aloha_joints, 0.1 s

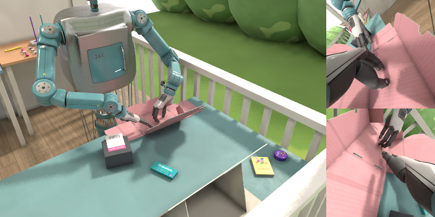R joints 60 30 -84 93 63 -49 -12, 434 -50 782, -3 -10 -99, 29 95 -11, 30, tips 55 104 74, 27 143 97, 5 155 100. L joints 22 35 -35 101 64 -64 -46, 406 142 778, 1 -4 -100, -26 97 -4, 36, tips 15 -21 124, 21 -72 125, 4 -72 125. Torso joints 318. Base. Camera 1408 -537 1628, -69 48 -55, 58 81 -2
[0.386, 0.605, -0.605, 1.761, 1.121, -1.124, -0.802, 0.37, 0.015, -0.021, 0.124, 0.021, -0.072, 0.125, 0.004, -0.072, 0.125, 1.045, 0.523, -1.461, 1.618, 1.107, -0.855, -0.207, 0.32, 0.055, 0.104, 0.074, 0.027, 0.143, 0.097, 0.005, 0.155, 0.100, 0.318, 0.000, 0.000, 0.000]

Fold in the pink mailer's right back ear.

[0.376, 0.603, -0.604, 1.742, 1.134, -1.106, -0.830, 0.38, 0.013, -0.021, 0.124, 0.021, -0.072, 0.125, 0.004, -0.073, 0.125, 1.046, 0.521, -1.461, 1.615, 1.108, -0.856, -0.208, 0.32, 0.054, 0.104, 0.074, 0.027, 0.144, 0.096, 0.004, 0.154, 0.101, 0.317, 0.000, 0.000, 0.000]
